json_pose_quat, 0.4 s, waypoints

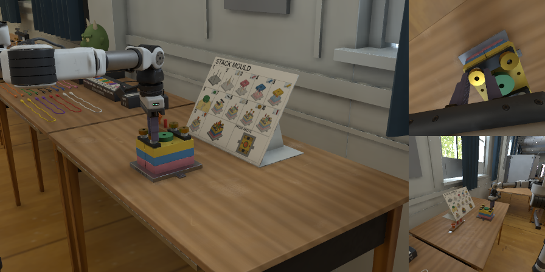R 661 -93 126, 0 2 -100, -6 100 2, 27. Base. Camera 482 -1349 564, 24 91 -33, 97 -26 -2
{"arm": {"position": [0.661, -0.093, 0.126], "rotation": [0.002, 0.029, -1.000, -0.008], "gripper": 0.027}, "base": [0.000, 0.000, 0.000]}

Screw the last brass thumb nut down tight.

{"arm": {"position": [0.661, -0.092, 0.126], "rotation": [0.009, -0.414, -0.910, -0.005], "gripper": 0.000}}
